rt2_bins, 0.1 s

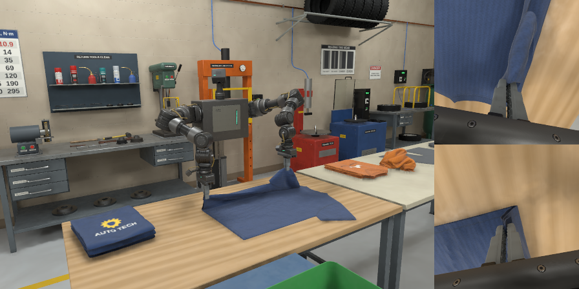R 554 -384 82, 1 0 -100, -100 0 -1, 5. L 573 128 148, -1 0 -100, -100 0 1, 4. Base. Camera 1842 -1022 621, -86 47 -19, 49 87 -3

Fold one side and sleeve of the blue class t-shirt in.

0 130 128 128 128 128 128 239 133 128 126 128 128 128 240 128 128 128
